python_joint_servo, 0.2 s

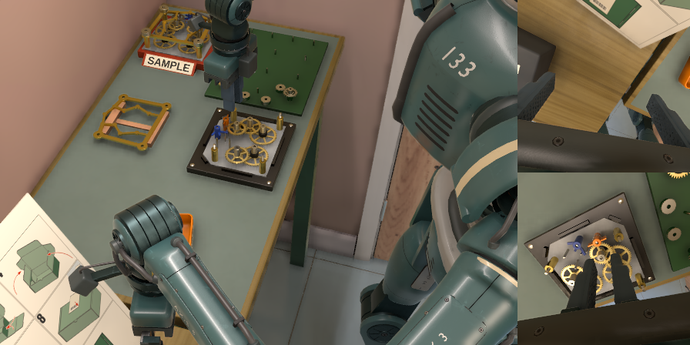R joints 89 64 -112 111 82 -69 76, 393 -301 93, -2 1 -100, -46 -89 0, 18. L joints 57 42 -61 102 67 -100 51, 456 204 137, 0 0 -100, 0 -100 0, 110. Torso joints 502. Base. Camera 331 665 940, 1 -68 -73, -100 -3 1
right.servo_j([1.548, 1.120, -1.963, 1.944, 1.427, -1.198, 1.324])
right.gripper.move(0.018)
left.servo_j([0.988, 0.740, -1.059, 1.780, 1.176, -1.738, 0.896])
left.gripper.move(0.110)
torso.move(0.502)
base.move(0.000, 0.000, 0.000)

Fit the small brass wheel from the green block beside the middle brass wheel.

right.servo_j([1.545, 1.198, -1.949, 1.870, 1.459, -1.202, 1.164])
